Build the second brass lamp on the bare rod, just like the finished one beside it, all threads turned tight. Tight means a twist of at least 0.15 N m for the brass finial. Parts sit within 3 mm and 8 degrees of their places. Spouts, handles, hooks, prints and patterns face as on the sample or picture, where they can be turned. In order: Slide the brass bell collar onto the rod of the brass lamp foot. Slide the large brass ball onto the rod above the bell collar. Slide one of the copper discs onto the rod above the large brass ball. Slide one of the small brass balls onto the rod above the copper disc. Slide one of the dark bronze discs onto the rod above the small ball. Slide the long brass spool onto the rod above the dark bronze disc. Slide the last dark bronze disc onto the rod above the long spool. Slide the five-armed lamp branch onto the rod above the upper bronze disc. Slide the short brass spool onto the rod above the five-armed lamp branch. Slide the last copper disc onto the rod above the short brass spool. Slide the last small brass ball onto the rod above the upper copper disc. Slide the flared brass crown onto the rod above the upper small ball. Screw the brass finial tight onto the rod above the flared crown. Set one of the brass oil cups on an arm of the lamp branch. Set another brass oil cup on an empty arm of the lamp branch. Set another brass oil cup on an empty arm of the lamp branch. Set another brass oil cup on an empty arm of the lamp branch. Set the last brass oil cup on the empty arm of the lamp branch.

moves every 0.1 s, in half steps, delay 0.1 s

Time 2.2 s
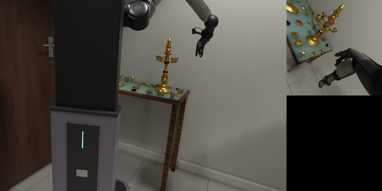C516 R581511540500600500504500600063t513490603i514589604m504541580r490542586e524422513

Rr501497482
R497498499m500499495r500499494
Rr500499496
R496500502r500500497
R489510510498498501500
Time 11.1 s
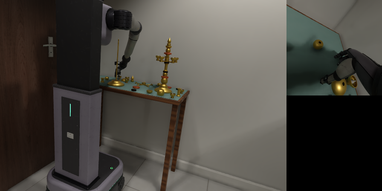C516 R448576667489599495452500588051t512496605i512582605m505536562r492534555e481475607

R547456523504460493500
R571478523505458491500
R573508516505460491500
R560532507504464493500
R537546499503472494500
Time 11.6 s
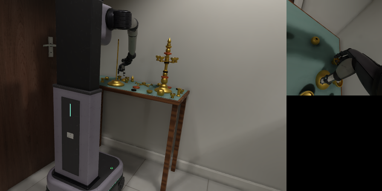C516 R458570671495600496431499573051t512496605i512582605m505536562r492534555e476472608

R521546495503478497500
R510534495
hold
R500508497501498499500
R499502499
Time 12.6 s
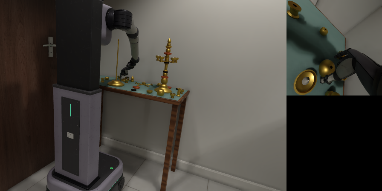C516 R463579671498600497421500562049t512497605i512581606m505536562r492534555e477484607

R503522500t500507500i500493500
R501520499t500510500i500489500
R500518500t500510500i500489500
Rt500499500i500501500
Rt501505500i500495500m500500499r500500499
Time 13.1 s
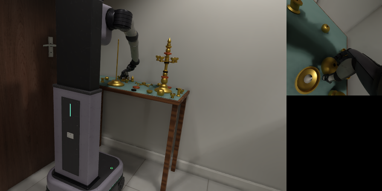C516 R464582671498600497421500562038t512504605i512572605m505536562r492534555e477490606

R499508499t502512500i501489500m500500497r500500498
Rt502516500i501485499r500500497
Rm500500497
Rt501517499i501484498m500500497r500500498
Rr500500498
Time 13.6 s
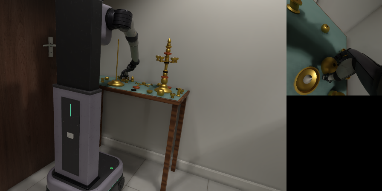C516 R464582672498600498421500562036t512505605i513571605m505537558r492534552e477491606

Rm500500497r500500498
R500504497
R500480494i501483499m500500498r500500498
R498448493m500500498r500501498
R497404489e515376514
R492370479
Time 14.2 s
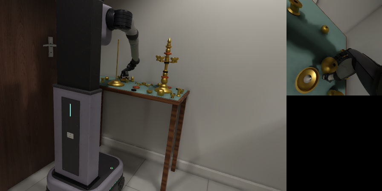C516 R464579671498600497421500562036t513506605i512571606m505537554r492534549e477487606

R489350468m500501499r500501499
R488346461
R486346457
R486348454e489354456
R484348452r500501499e484364447
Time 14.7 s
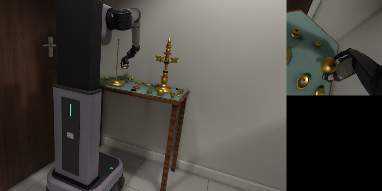C516 R462551665498600498422500562036t513506605i512571606m505538553r492535548e478455605

R486350451
R487350449
R487350449
R489350451e461398419
R490350449
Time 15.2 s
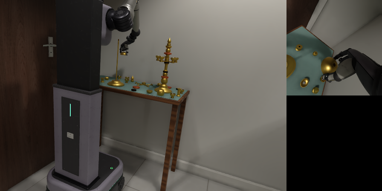C516 R460522656498600498421500562036t513505605i512571606m505538553r492536547e474429593

R491352448e473418409
R491354445e480426402
R485362434e478432395
R476374420
R466404408e501448385
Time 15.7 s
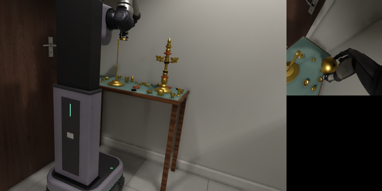C516 R458493645498600498421500562036t513505605i512571606m505538553r492536547e468412574

R459434404497500500500t500517499i502483498e580466386
R461474413499498501500e610484409
R468512432501498501500e595498443
R477538454e550504479
R481552474
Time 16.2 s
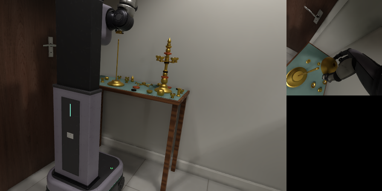C516 R452486628498600497421500562036t513505605i513571606m505538553r492536547e478405554

R487542488
hold
hold
hold
hold
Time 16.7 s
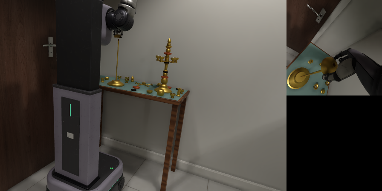C516 R450492626498600497421500561036t513505605i513571606m505538553r492536547e482406555

R497498500
hold
R499502501501500499500
R499508501
R499512501
R497516500501500499500
R497516500
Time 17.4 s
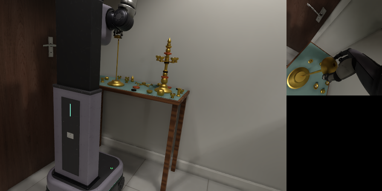C516 R450494626498600498421500561036t513505605i513571606m505538553r492536547e483407556

R499516499
R499516499
hold
R501504499
R501492499
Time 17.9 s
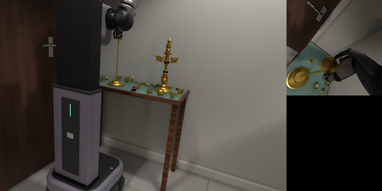C516 R450496626499600499421500562036t512506605i513571606m505538553r492536547e483407557

R504484496
R508484491
R508494491
R505506494
R503520497
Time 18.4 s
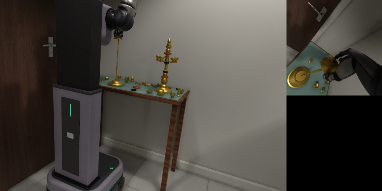C516 R451495625499600498421500561034t512507605i513571606m505538553r492536547e483407556

R500534500
R499540499499500501500t502514499
R499540499494500503500
R501544493487500507500t503512498i501482497e529524539
R503552491481500512500t502514498i501485497
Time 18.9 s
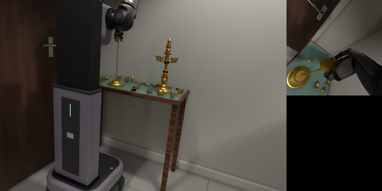C516 R451499626498600499421499562028t512512604i514566605m505539551r492536547e486408559

R503558491475500518500
R501546499477500519500t500509499i500492499e517532555
R497538497478500518500t499490502i498514503m500499512r500497509
R493534496481498515500i498518503m500499512
R493526496t499487501i498518501m500500511
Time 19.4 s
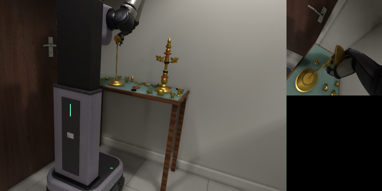C516 R453508626487598484421500562008t514524603i514554604m505537555r492535548e490414569

Rt499492500i499510500m500501506
R496506493499500501500t500497500
Rt500501500i501500500m500501501
Ri501495500m500500498
Ri501493500m500499496
